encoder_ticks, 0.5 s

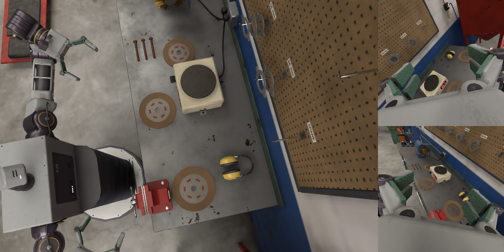R joints 64 79 0 129 -55 73 15, 348 -206 569, 53 75 -40, 79 -61 -8, 112. L joints 36 81 33 118 -61 82 -4, 369 339 616, 72 -60 -35, -68 -71 -18, 112. Torso joints 354. Camera 637 -125 1424, 4 21 -98, 98 -20 0
2771,2947,2048,3518,1422,2880,2220,112,2457,2975,2427,3394,1356,2984,2008,112,354

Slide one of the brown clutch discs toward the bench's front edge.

2771,2947,2047,3518,1422,2880,2220,112,2408,2890,2446,3416,1249,3024,2040,64,354
